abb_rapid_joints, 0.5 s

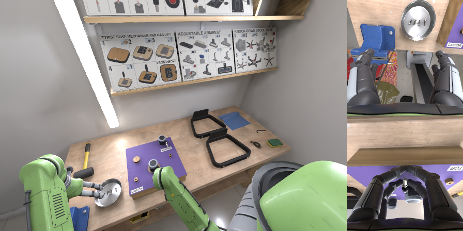R joints -22 -27 34 105 135 109 79, 440 -101 115, 41 -3 -91, 6 100 0, 0, tips 18 -5 146, 18 8 146, -18 11 147, -18 -12 147. L joints 9 -31 90 56 114 155 -165, 445 253 226, 0 0 -100, 0 -100 0, 126, tips 18 74 147, 18 -74 147, -18 -74 147, -18 74 147. Torso joints 792. Base. Camera 111 -34 850, 71 -31 -63, -40 -92 0
T_ROB_R: MoveAbsJ [-22.0,-27.0,34.0,104.6,134.5,109.1,78.6], vmax, fine, tool0;
T_ROB_R: g_MoveTo 0.0;
T_ROB_R: Set_thumb [18.3,-4.9,146.0];
T_ROB_R: Set_index [18.4,8.1,146.2];
T_ROB_R: Set_middle [-18.4,10.9,146.8];
T_ROB_R: Set_ring [-18.4,-12.1,146.9];
T_ROB_L: MoveAbsJ [8.7,-30.8,90.4,55.9,114.0,154.9,-164.7], vmax, fine, tool0;
T_ROB_L: g_MoveTo 126.1;
T_ROB_L: Set_thumb [18.4,74.0,146.6];
T_ROB_L: Set_index [18.4,-74.1,146.5];
T_ROB_L: Set_middle [-18.4,-74.1,146.5];
T_ROB_L: Set_ring [-18.4,74.1,146.5];
Set_torso [792.2];
Set_base [0.0,0.0,0.0];

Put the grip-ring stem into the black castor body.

T_ROB_R: MoveAbsJ [-18.4,-25.5,33.9,103.2,138.4,107.2,71.9], vmax, fine, tool0;
T_ROB_R: Set_thumb [18.3,-1.9,144.6];
T_ROB_R: Set_index [18.4,4.5,144.7];
T_ROB_R: Set_middle [-18.4,4.6,144.8];
T_ROB_R: Set_ring [-18.4,-6.2,144.9];
